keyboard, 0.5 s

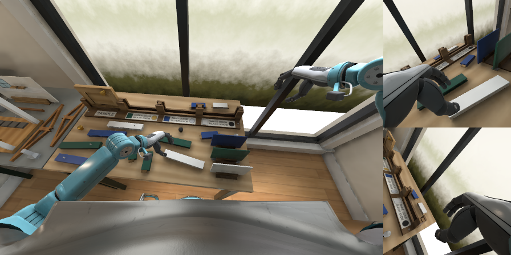R 343 322 372, -8 98 19, -37 -21 91, 44, tips 15 18 124, 24 77 125, 6 77 125. L -113 553 256, 37 92 -12, -33 1 -94, 48, tips 15 -15 124, 24 -78 125, 6 -79 126. Base. Head 0 56. Camera 634, 0 83 56, 100 0 0

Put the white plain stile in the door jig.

R> z4 L> d15 f12 s9 k1 l1 x1
